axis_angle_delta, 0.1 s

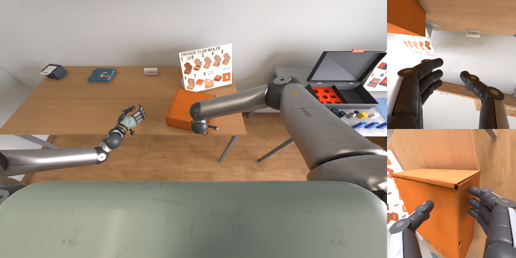R 552 -54 938, 57 -13 -81, -79 18 -58, 65, tips 0 -43 145, 23 41 147, 0 40 146, -23 40 147. L 593 331 1027, 96 -21 -18, 21 98 -3, 31, tips 0 25 145, 23 -24 147, 0 -24 146, -23 -24 146. Base. Head 0 60. Camera 122 2 1621, 49 0 -87, 0 -100 0

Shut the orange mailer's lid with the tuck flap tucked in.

right position: 0.6 -0.4 0.0; rotation: 0.07 -0.10 0.99 0.5; gripper: 6.6; thumb: 0.0 0.0 0.0; index: 0.0 0.0 0.0; middle: 0.0 0.0 0.0; ring: 0.0 0.0 0.0
left position: 0.0 0.0 0.0; rotation: -0.15 -0.30 0.94 0.1; gripper: 3.1; thumb: 0.0 0.0 0.0; index: 0.0 0.0 0.0; middle: 0.0 0.0 0.0; ring: 0.0 0.0 0.0
base: 0.0 0.0 0.0
